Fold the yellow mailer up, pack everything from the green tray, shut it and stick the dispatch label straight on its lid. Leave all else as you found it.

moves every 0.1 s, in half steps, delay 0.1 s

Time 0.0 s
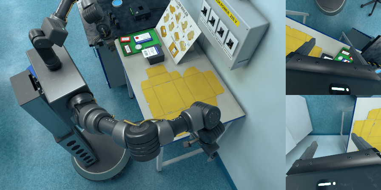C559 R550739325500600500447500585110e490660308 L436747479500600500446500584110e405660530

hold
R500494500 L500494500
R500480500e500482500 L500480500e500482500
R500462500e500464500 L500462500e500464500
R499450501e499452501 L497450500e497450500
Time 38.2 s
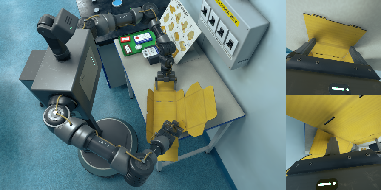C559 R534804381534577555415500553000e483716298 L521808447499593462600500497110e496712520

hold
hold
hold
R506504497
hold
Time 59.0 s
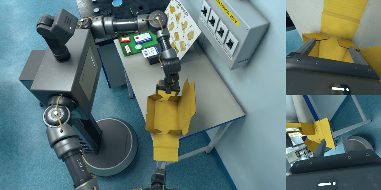C559 R512805318525562574496577437050e448712262 L519789425490600500599510493109e509692476

R505584517524502500500
R507570537516502499500
R506558551508502500500
R509546560
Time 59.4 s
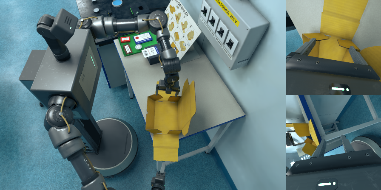C559 R512821323526550583498586449050e450732270 L520789425490600500599510493109e509692476

R509540563
R510536564
R507528558500500500500
R506498536
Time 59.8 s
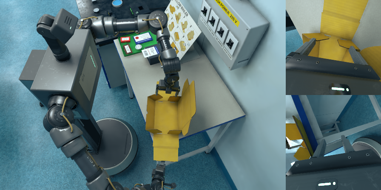C559 R513829336526549583497586450050e453741278 L520789425490600500599510493109e509692476

R505464514
R506440503
R503436503499500501500
R504434504496500501500e500440470
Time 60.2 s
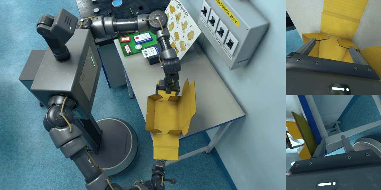C559 R513820338527549583497586450050e453736274 L520789425490600500599510493109e509692476

R504438507494500503500
R507440513491498502500
R505444520490498501500
R507446529490500501500
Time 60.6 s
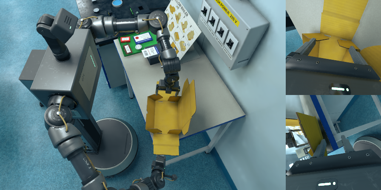C559 R513806341526554580497583445050e453722268 L520789425490600500599510493109e509692476

R506450536490500501500
R508456544493500501500
R508464550496498501500
R508472556
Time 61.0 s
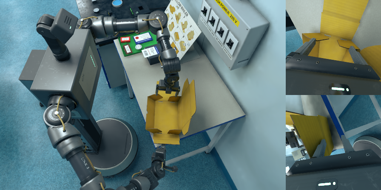C559 R514796349527558577497580440050e454716267 L520789425490600500599510493109e509692476

R508480556499500501500
R508486556
R506492548e525498518
R507496531
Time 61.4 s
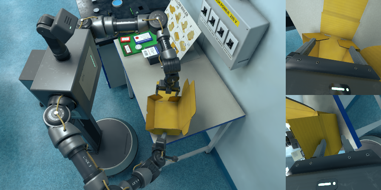C559 R515793360527559576496580440050e459715270 L520789425490600500599510493109e509692476

hold
hold
hold
L507536505500500489460
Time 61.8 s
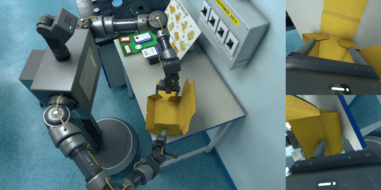C559 R515792361526559576496580440050e460715271 L520789425490600500599510493109e509692476

L515542505499500479460
L518546505498500472460
R503502503 L515548505498500469460
L513546505498500469464
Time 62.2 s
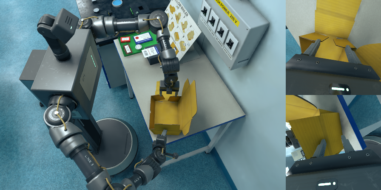C559 R515793361526559576496580440050e460715271 L523791425501600500600499493071e509692477

L515542505498500472500
L510538505499500482500
hold
L508530506
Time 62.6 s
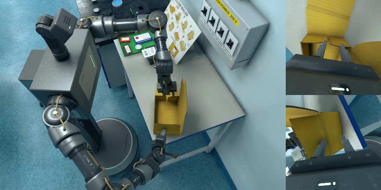C559 R514792361527559576496580440050e460715271 L525793424519598498598481493043e509694478

hold
hold
R513502523
R519500542500498503500
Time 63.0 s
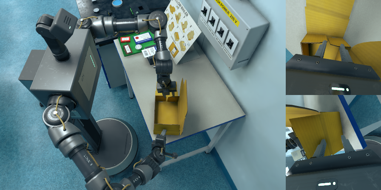C559 R514792361526559576496580440050e460715271 L525793424520598498598480493043e509694478

R518498549494498503500
R514498542486500502500
R509500533474500502500
R506504524466500501500
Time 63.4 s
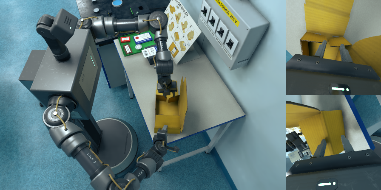C559 R516791369525566571496574433050e467713276 L526793424519598499598481493043e509694478

R506510516462500503500
R505512512463500504500
R505514506463500504500e552456553
R506516503462500503500
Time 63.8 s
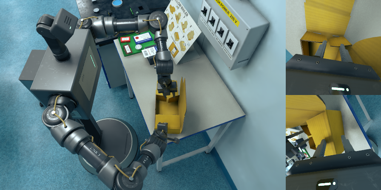C559 R516792370524580555495558419050e474707282 L526793424519598498598481493043e509694478

R506520503462500503500
R506522503460500504500
R506528500460500501500
R508536500460502498500
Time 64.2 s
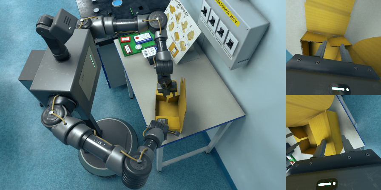C559 R516793370523592531494533406050e486698298 L525793424519598498598481493043e509694478

R514534498462502491500
R520528495465504483500
R526528493470504476500
R530528491473504473500
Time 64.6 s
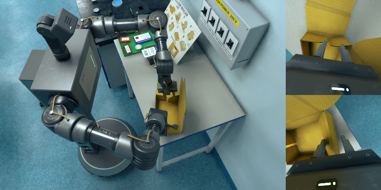C559 R518798370531594512494514401050e491697309 L525793424519598498598481494043e509694478

R534528493477504472500
R534524493481502474500e513518556
R524518497489500483500
hold
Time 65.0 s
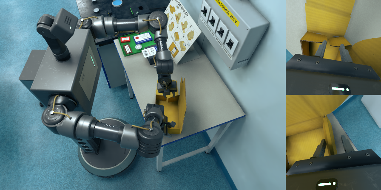C559 R524803369549587498494501400050e495701323 L525793424519598498598481494043e509694478

hold
hold
R503504494497502500460
R500504492497502500460
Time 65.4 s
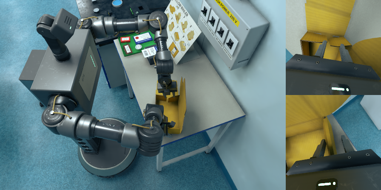C559 R524803369550587498494501400051e495702323 L525793424519598498598481493043e509694478

R502504490497502500460
R503504486497502500464
hold
R505508490496500501500
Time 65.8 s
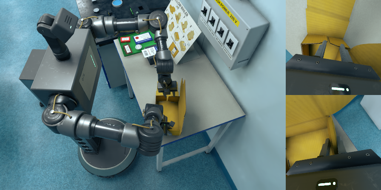C559 R524802369550586498493502400019e495702323 L526793425519598498598481494043e509694478

hold
hold
R506508500497500503497 L500498503500500503497
L500468506500502503500
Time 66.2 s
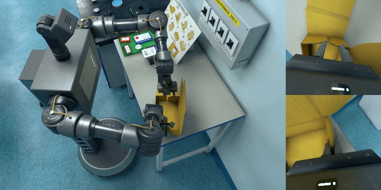C559 R524802368550586496493500400009e495702323 L526793425519598499598481493043e509694478

L499450514501512501500e496454520
L497446527503524503497e493446531
R497508500499500501508 L493464542504540504500
R497510500 L493484558506554503497
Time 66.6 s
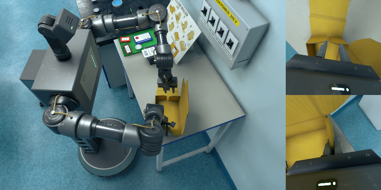C559 R525802368550586496493499400009e495701323 L525784429517599498597483482037e508687482

R499516501 L491496568506562503500
R499522501e497526494 L490500569506562503497
R499528501e496538487 L490500566507562505500
R500528500e495538491 L492504565508564503497
